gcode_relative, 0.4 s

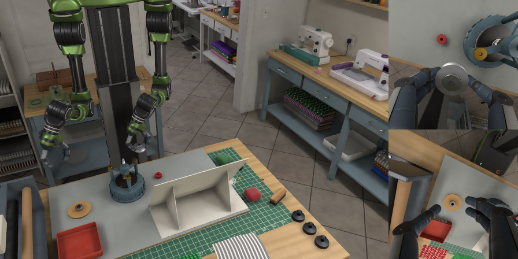R 450 -410 1085, -1 0 -100, -47 88 1, 45, tips 0 -32 145, 12 30 146, -12 30 146. L 425 -40 1029, 0 3 -100, 18 -98 -3, 41, tips 0 29 144, 12 -29 146, -12 -30 146. Base. Camera 1696 -336 1971, -76 35 -55, 42 91 0

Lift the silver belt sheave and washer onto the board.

T1 G91 G1 X0.0 Y0.0 Z0.0 A0.0 B0.0 C0.0 S45.2
T2 G91 G1 X-23.0 Y25.3 Z-84.9 A-0.1 B-0.3 C-12.3 S26.6
